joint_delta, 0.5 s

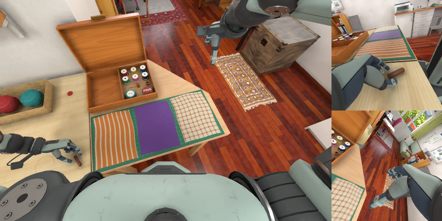R joints 151 30 58 112 65 -12 -12, 489 -144 1067, 0 0 -100, 100 0 0, 81, tips 13 -10 103, 18 89 104, 3 90 105, -11 90 102. L joints 64 101 84 100 56 -51 -126, 208 388 767, -46 -42 -78, -67 75 0, 18, tips 12 -18 104, 13 -61 105, 5 -36 63, -9 -34 56. Torso joints 649. Base. Head 0 62. Camera 117 2 1363, 47 0 -88, 0 -100 0

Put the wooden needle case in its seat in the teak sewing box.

L498495491495489502500494t500496500i500504500m501500500r500500500 B500500500
